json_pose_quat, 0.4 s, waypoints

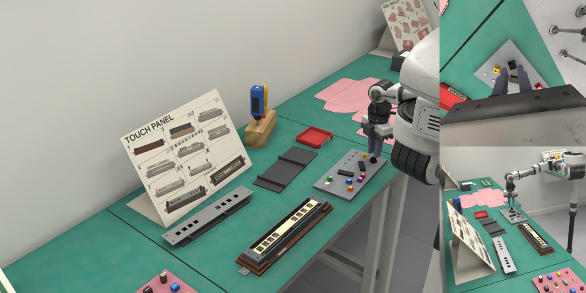R 531 -407 57, 0 0 -100, -91 42 0, 21. Base. Camera -48 893 919, 61 -60 -52, -73 -69 -6
{"arm": {"position": [0.531, -0.407, 0.057], "rotation": [0.000, 0.539, -0.842, 0.001], "gripper": 0.021}, "base": [0.000, 0.000, 0.000]}

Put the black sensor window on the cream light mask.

{"arm": {"position": [0.531, -0.407, 0.039], "rotation": [0.000, 0.541, -0.841, 0.001]}}
